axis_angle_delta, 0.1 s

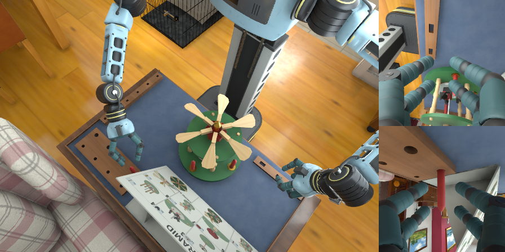R 651 19 84, 38 69 -62, -87 49 1, 34, tips 19 -25 131, 19 25 131, -19 25 131, -19 -25 131. L 379 429 152, -9 -35 -93, 99 10 -14, 19, tips 18 18 131, 19 -18 131, -19 -18 131, -19 17 131. Base. Camera 727 330 884, -34 -28 -90, -68 73 3

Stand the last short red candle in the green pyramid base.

right position: 0.2 0.1 -0.1; rotation: -0.20 -0.67 -0.71 0.5; gripper: 3.4; thumb: 0.0 0.0 0.0; index: 0.0 0.0 0.0; middle: 0.0 0.0 0.0; ring: 0.0 0.0 0.0
left position: 0.0 -0.1 0.0; gripper: 2.0; thumb: 0.0 0.0 0.0; index: 0.0 0.0 0.0; middle: 0.0 0.0 0.0; ring: 0.0 0.0 0.0
base: 0.0 0.0 0.0
